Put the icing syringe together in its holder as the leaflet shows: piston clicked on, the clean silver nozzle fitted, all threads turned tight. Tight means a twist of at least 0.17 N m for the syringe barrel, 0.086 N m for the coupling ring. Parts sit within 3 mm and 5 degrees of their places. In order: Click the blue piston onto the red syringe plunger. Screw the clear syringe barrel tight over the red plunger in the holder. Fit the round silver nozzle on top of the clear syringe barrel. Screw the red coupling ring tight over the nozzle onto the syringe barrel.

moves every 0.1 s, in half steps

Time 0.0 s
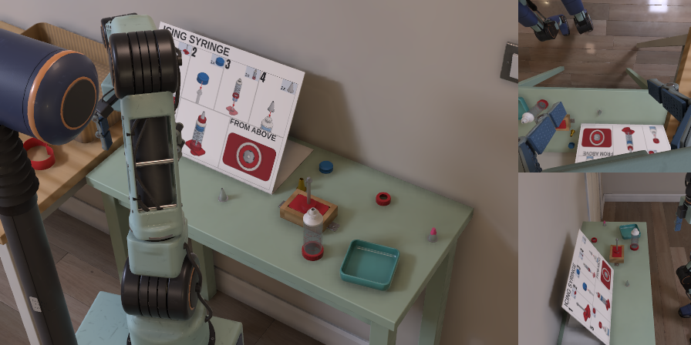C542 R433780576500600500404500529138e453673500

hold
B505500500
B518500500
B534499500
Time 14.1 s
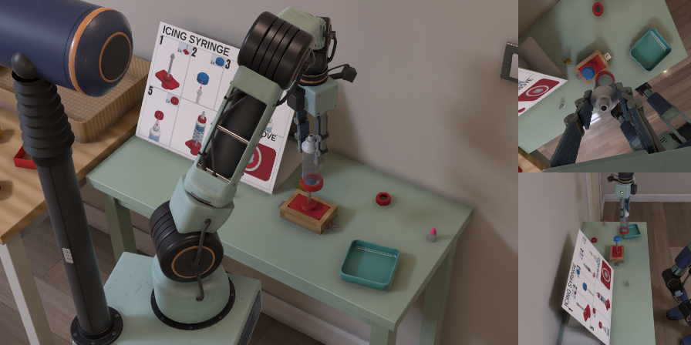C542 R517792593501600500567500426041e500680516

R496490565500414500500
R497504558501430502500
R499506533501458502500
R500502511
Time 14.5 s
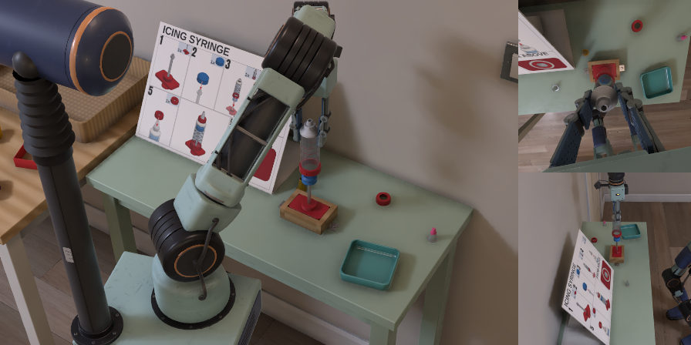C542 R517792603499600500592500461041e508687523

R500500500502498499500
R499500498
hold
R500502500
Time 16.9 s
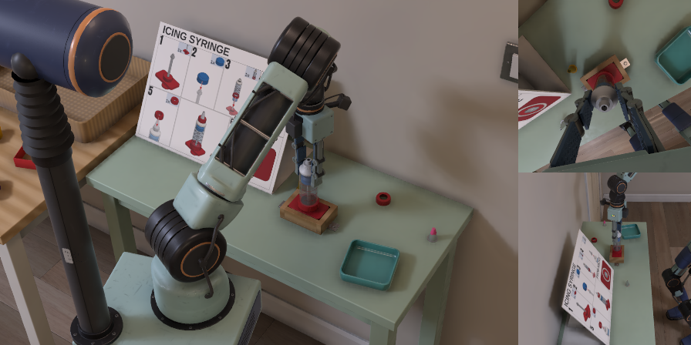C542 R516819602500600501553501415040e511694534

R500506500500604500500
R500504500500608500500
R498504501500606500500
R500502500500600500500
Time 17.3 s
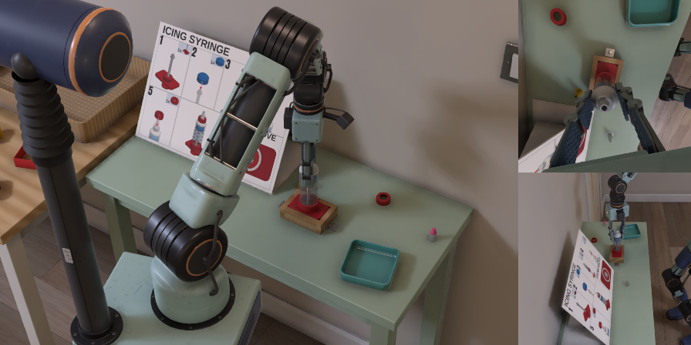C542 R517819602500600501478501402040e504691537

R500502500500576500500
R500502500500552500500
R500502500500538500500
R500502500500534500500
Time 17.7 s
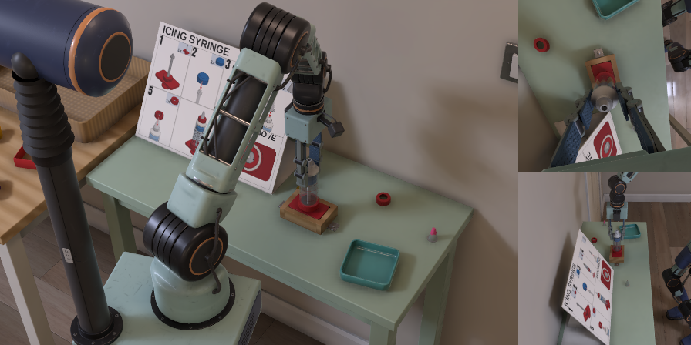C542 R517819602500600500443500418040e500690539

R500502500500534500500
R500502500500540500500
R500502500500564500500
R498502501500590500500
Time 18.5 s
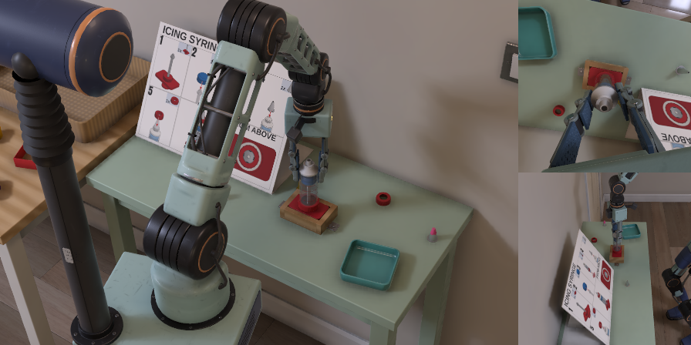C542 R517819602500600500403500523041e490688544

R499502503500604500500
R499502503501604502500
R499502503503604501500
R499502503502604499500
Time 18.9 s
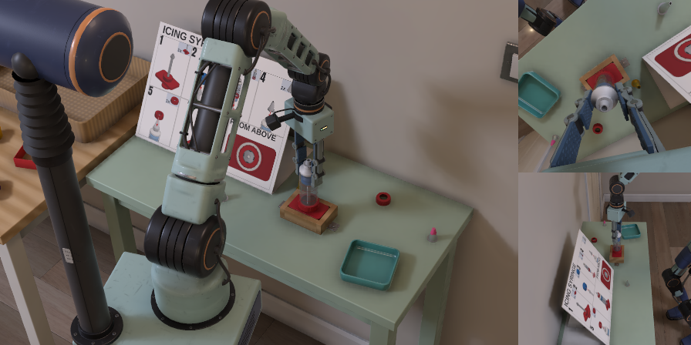C542 R517819602500600499448501585040e484688548

R499502503502602499500
R499502503503604501500
R499502503503604501500
R497502503502604499500
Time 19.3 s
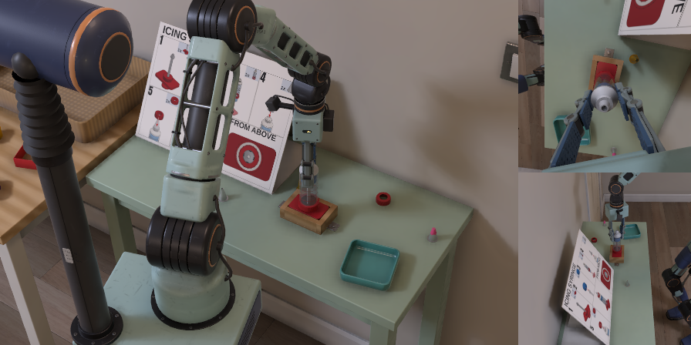C542 R517820602500600499523501597040e478689551

R497502503502604499500e476502511
R497502503502604499500
R499502503503604501500
R499502503503604501500
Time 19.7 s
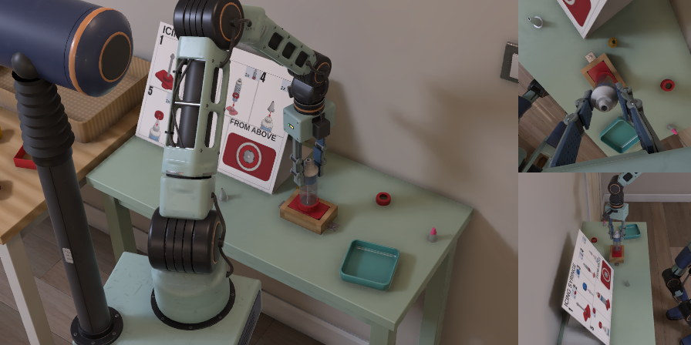C542 R517820602499600499585501552041e473690554

R497502503502602499500
R497502503502602499500
R497502503502604499500
R497502503502598499500
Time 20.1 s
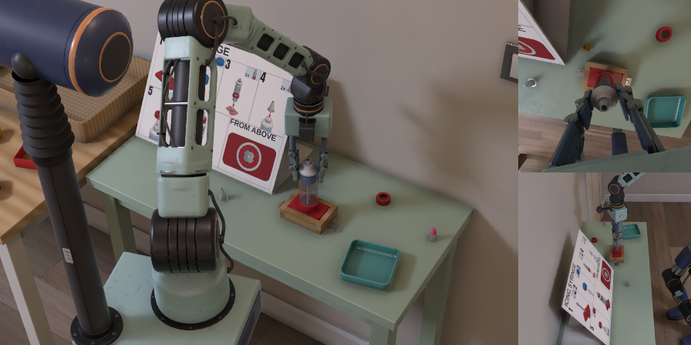C542 R517820602500600500597500477040e466692558

R497502503500562500500
R499502503501520502500
hold
hold
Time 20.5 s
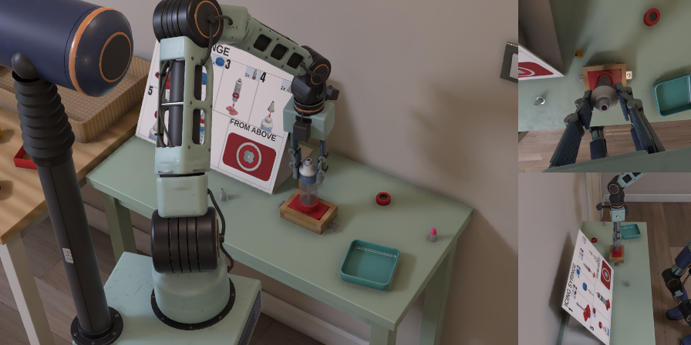C542 R517820602500600500592500460040e464694559

R500500500500500500500
hold
hold
hold
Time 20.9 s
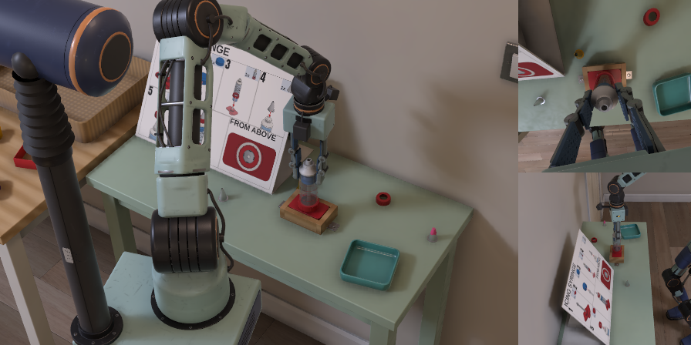C542 R517820602500600500592500460040e464694559

R500500500500500500517
hold
hold
hold
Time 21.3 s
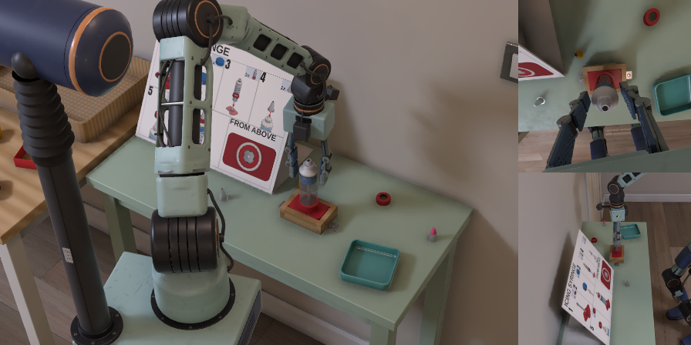C542 R517820602500600500592500460058e464694559

R500500500500496500500
R498500501500464500500
R498502501500422500500
R500502500500402500500
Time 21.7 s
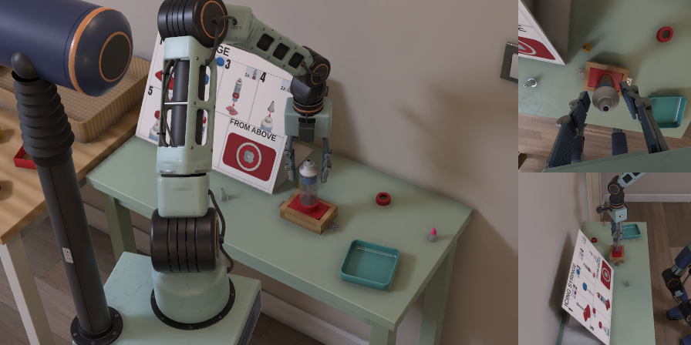C542 R517820602500600500600500497058e466693558

R500500500500396500500
R500498500500396500500
R500500500500396500500
R500500500500396500500
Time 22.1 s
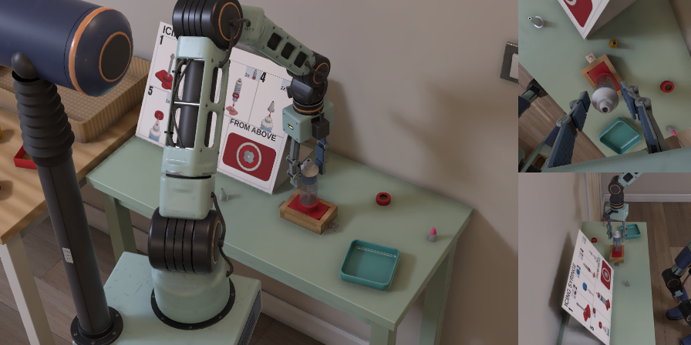C542 R516820602500600500573500569058e472690554

R500500500500396500500
R502500499500398500500
R502500499500396500500
R500498500500396500500
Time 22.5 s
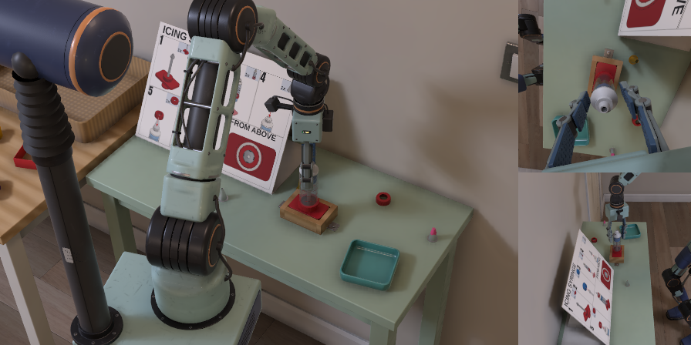C542 R517820602500600500502500600058e479689551

R499500498500396500500
R499500498500398500500
R500500500500396500500
R500500500500398500500
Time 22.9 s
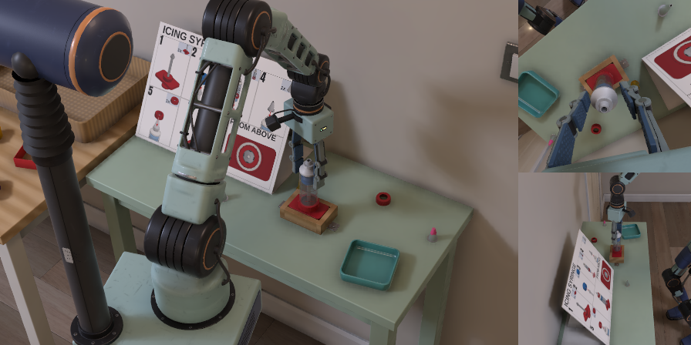C542 R516820602500600500431500572058e485688547

R500500500500398500500
R500500500499396498500
R500500500499396498500
R500500500498398501500
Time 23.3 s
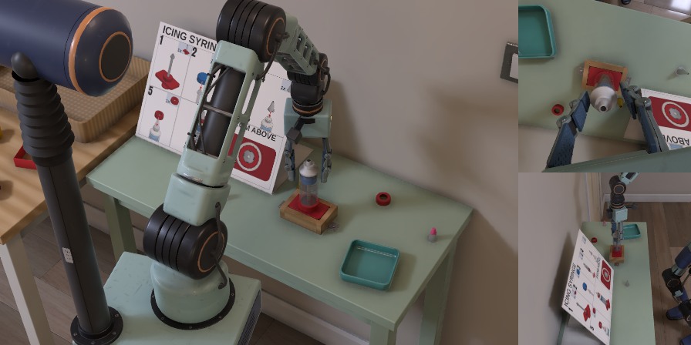C542 R516819602500600500400500503058e490688544

R502500499498398501500
R502500499500396500500
R499502498500396500500
R499500498498396501500
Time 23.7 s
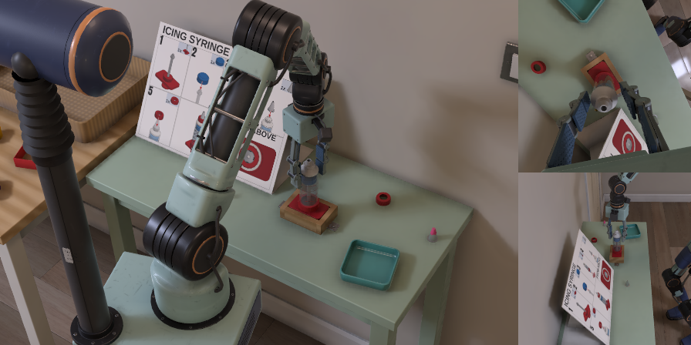C542 R516820602500600500428500431058e497689541

R500500500498398501500e536510482
R501500502500398500500
R500502500500396500500
R500500500500396500500
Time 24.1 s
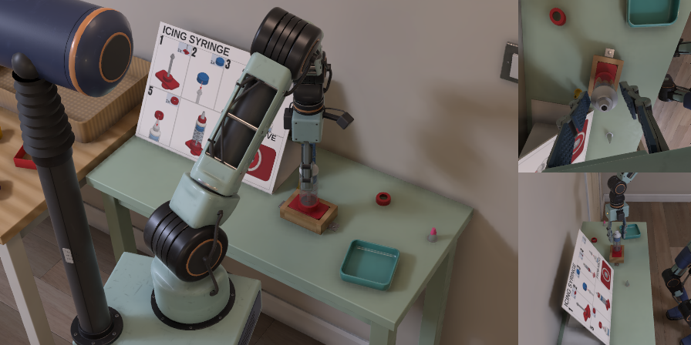C542 R516819602500600500497500400058e504692538

R499500498500396500500
R499500498500396500500
R500500500500396500500
R500500500498396501500
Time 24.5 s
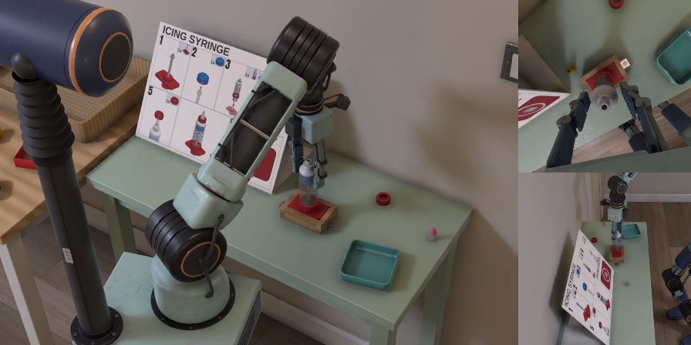C542 R516819602500600500569500428058e511694534

R502502499498400501500
R500502500500432500500
R500500500
R498500501500496500500
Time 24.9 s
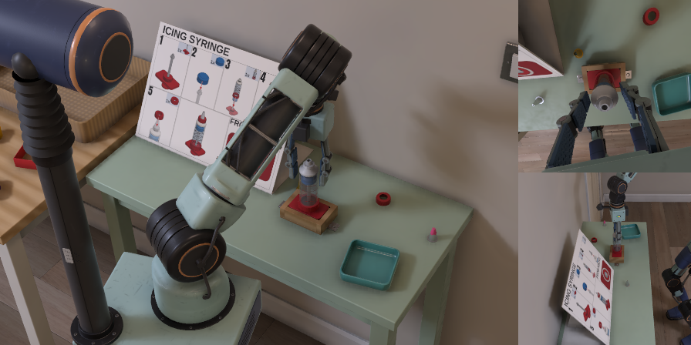C542 R516819602500600500592500461058e515697532

hold
R500500500500500500460
R500500500500500500460
R500500500500500500460
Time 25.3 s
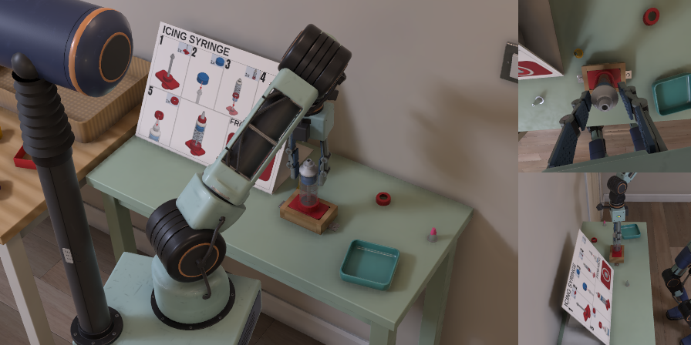C542 R516819602500600500592500461045e515697532

R500500500500500500460
R500500500500500500490
R500500500500500500490
R500500500500504500490
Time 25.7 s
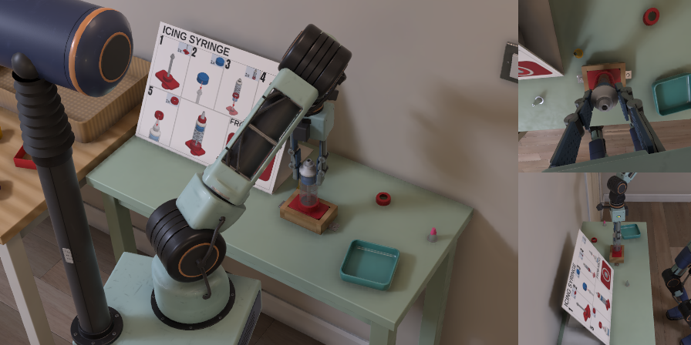C542 R516819602500600500592500460041e515697532

R500500500500536500500
R500500500500576500500
R500502500500598500500
R500502500502604499500
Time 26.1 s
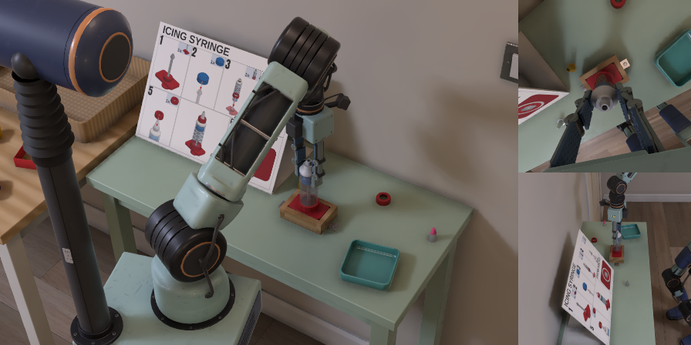C542 R516819602500600500556500417041e511695534

R500502500502604499500
R501502502500604500500
R501504502500604500500
R500504500502604499500
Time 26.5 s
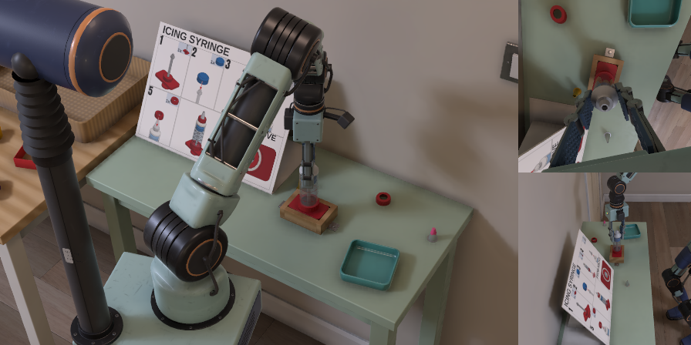C542 R516820602499600500480499402041e504692538

R500504500502602499500
R503504501500604500500
R503504501499604498500
R502504499501602497500
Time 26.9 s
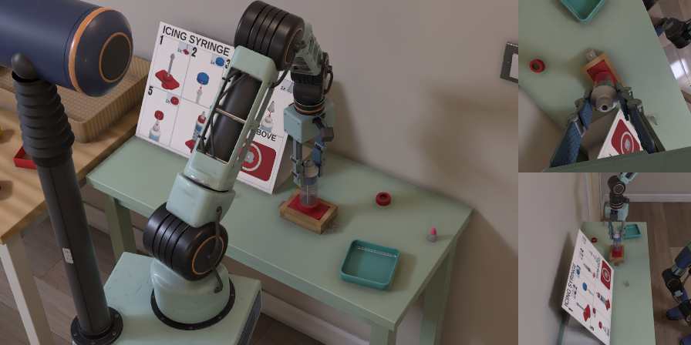C542 R516820602499600500417499444041e497690541

R502504499501602497500
R503504501499604498500
R503504501499604498500
R502504499501604497500
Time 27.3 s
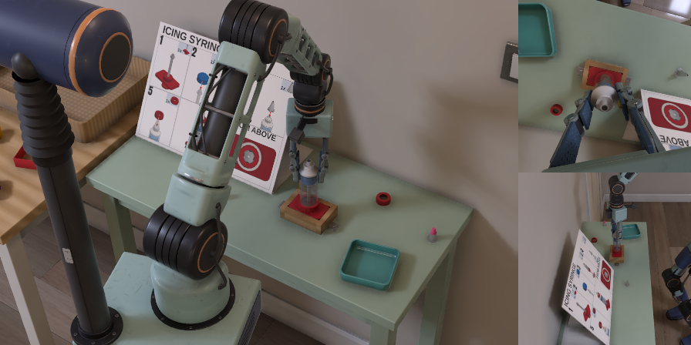C542 R517820602499600500402499520041e491689544

R502502499499604498500
R502502499499604498500
R500504500499604498500
R500504500500604500500
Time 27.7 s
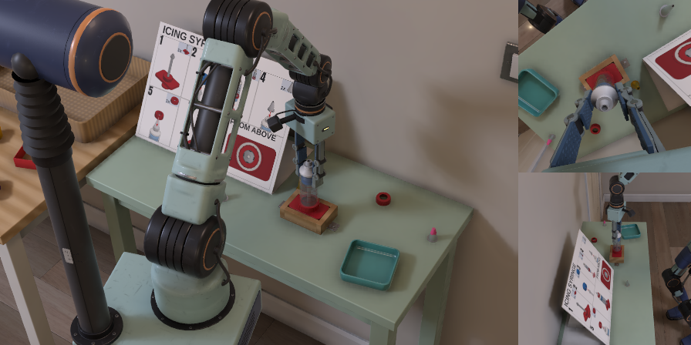C542 R517820602499600500445500584041e485689548

R500502500500602500500
R500504500500602500500
R500504500500604500500e477502512
R500502500500604500500
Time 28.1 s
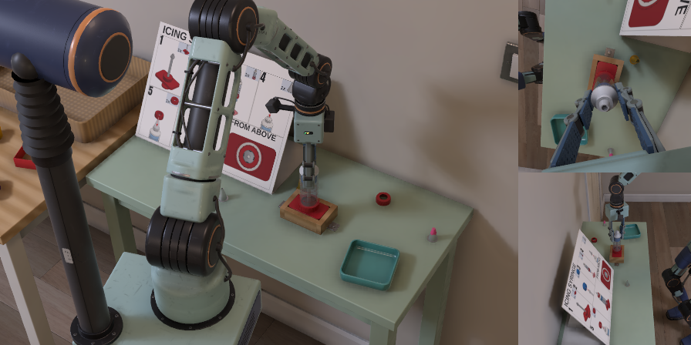C542 R517820602500600500520500598041e479689551

R500502500500602500500
R498504501500604500500
R498504501500604500500
R498504501502604499500
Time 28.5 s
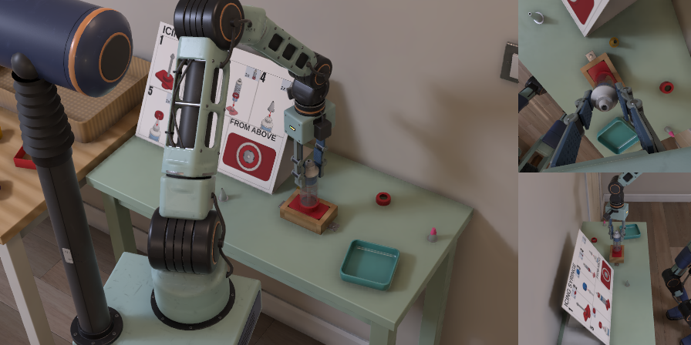C542 R517820601500600500588500547041e471691555

R498504501502604499500
R498504501500602500500
R498502501501604502500
R498504501500602500500
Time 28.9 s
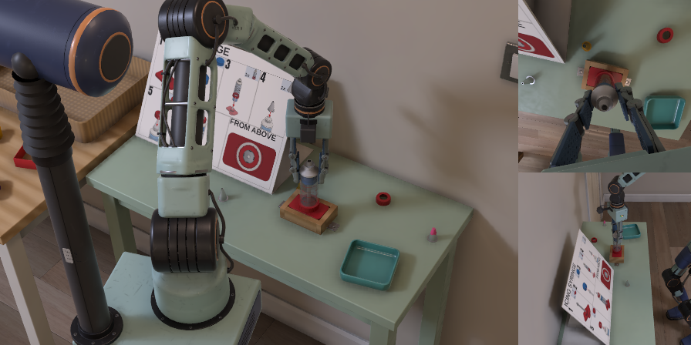C542 R517820601500600500598500480041e466693558

R498502501500568500500
R499502503500526500500
hold
hold
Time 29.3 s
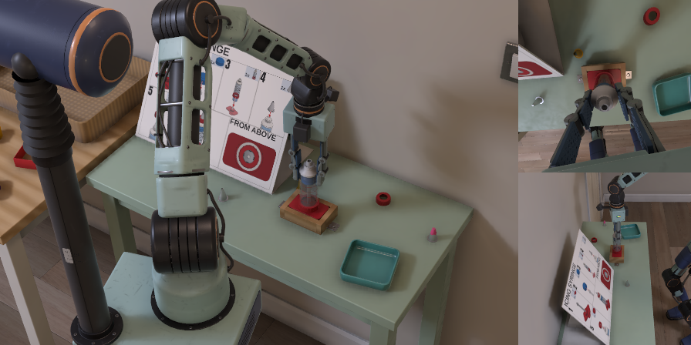C542 R517820601500600499592500460040e463694560

R500502500502500499517
hold
R500502500
hold
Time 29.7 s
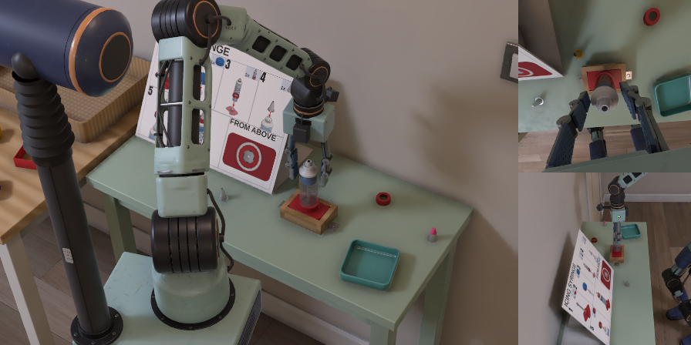C542 R517821602500600500592500460058e463694559

R500500500501482502500
R500500500500442500500
R502500499500410500500
R500500500500400500500
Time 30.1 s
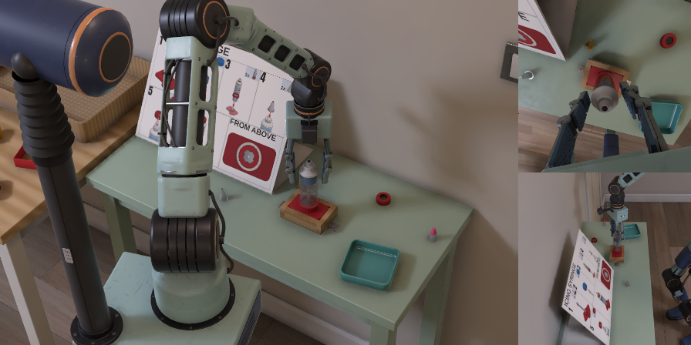C542 R517821601500600500600500507058e467693557

R503498501500398500500
R500500500499396498500
R500500500499396498500
R500500500500396500500
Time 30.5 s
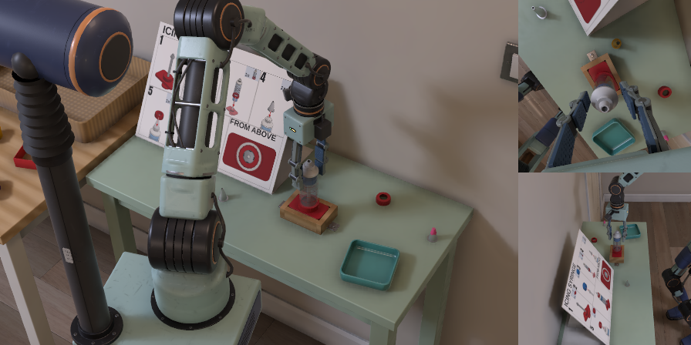C542 R517820602500600500565500576058e473690554

R502500499500398500500
R500500500500396500500
R498498501498396501500
R500498500500398500500
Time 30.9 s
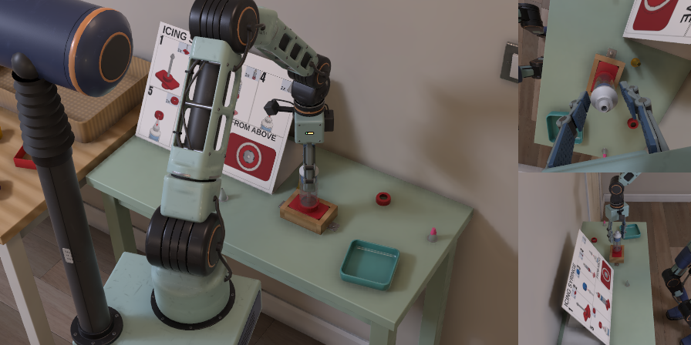C542 R517820602500600500493500600058e479689551

R500500500500398500500
R500500500500396500500
R501500502500398500500
R500500500500398500500
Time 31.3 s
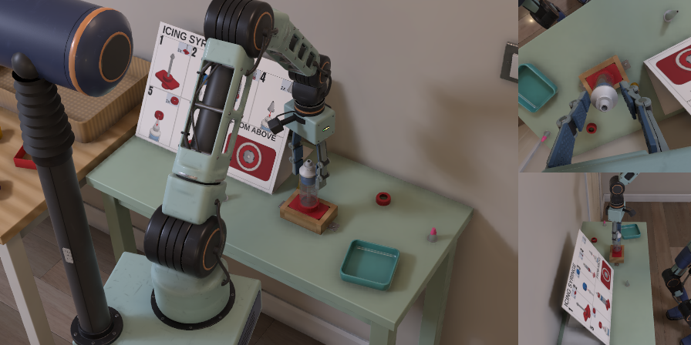C542 R517820602500600500425500566058e485689547

R500500500500396500500
R500500500499396498500
R500500500499396498500e534502483
R499502498498396501500
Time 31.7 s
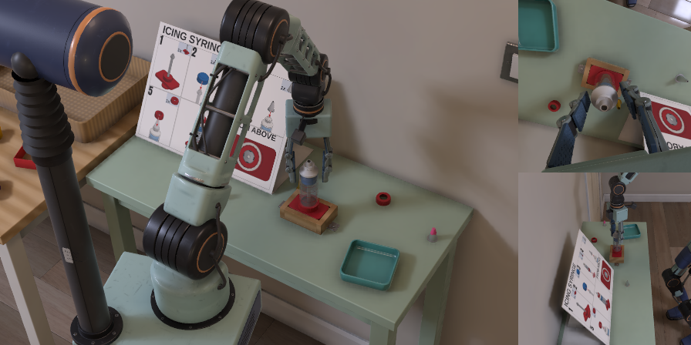C542 R517820602500600500400500492058e492689544

R499502498498398501500
R498500501500398500500
R500498500500396500500
R501500497500396500500
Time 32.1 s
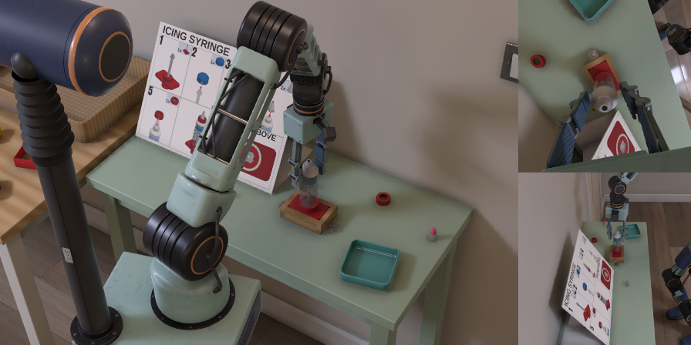C542 R517820602500600500435500424058e499690541

R500500500500396500500
R500500500498396501500
R500500500498398501500
R500502500500398500500
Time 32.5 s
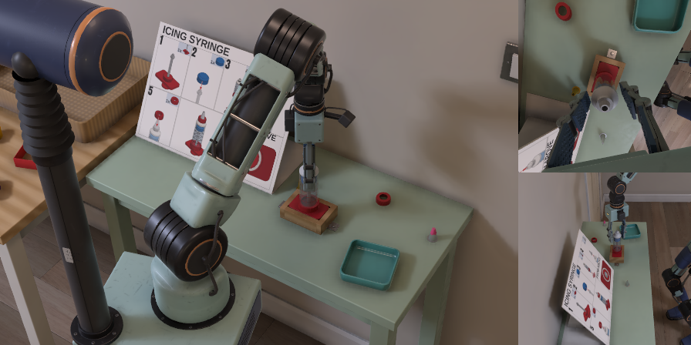C542 R517820602500600500507500400058e505692537

R500500500500398500500
R500500500500396500500
R500500500500396500500
R499500498498396501500
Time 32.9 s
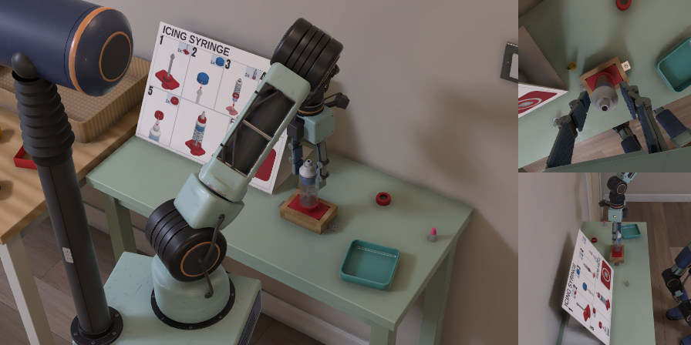C542 R517820602500600500576500435058e512695534

R500500500498412501500
R500502500500454500500
hold
R500500500
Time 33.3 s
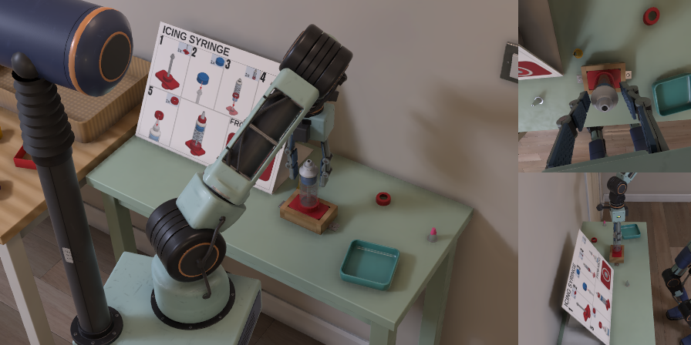C542 R517820602500600500592500461058e515697533

hold
R500500500501500502460
R500500500500500500460
R500500500500500500460
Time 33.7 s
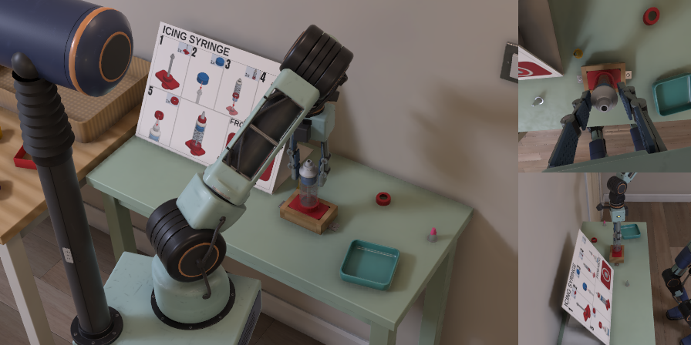C542 R517820602500600500592500460043e516697532

R500500500500500500460
R500500500500500500490
R500500500500500500490
R500500500500518500490
